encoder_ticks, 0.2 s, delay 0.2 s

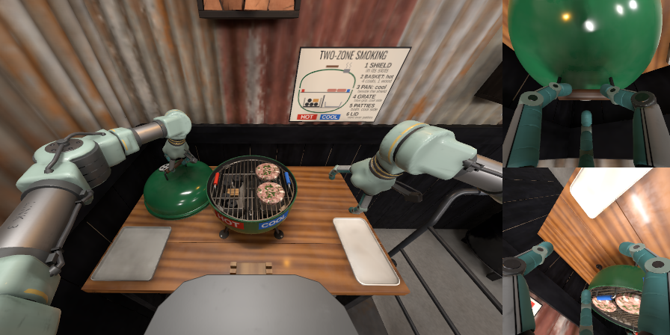R joints 84 62 -68 133 116 -123 0, 455 -304 265, 42 -9 -91, -27 94 -21, 109, tips 0 -63 147, 54 31 146, -54 31 147. L joints 91 28 -98 60 101 -102 65, 683 333 179, 21 37 -91, -98 4 -21, 50, tips 0 33 146, 29 -17 147, -29 -16 147. Torso joints 340. Base. Head 0 40. Camera 111 -1 642, 76 0 -65, 0 -100 0
3000,2756,1269,3556,3367,648,2049,109,0,-63,147,54,31,146,-54,31,147,3082,2370,934,2726,3197,884,2791,50,0,33,146,29,-17,147,-29,-16,147,340,0,0,2048,2048,2504

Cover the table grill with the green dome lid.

3000,2756,1268,3557,3367,648,2050,109,0,-62,147,54,31,146,-54,31,147,3047,2365,942,2682,3157,934,2741,44,0,29,146,25,-15,147,-25,-14,147,340,0,0,2048,2049,2504
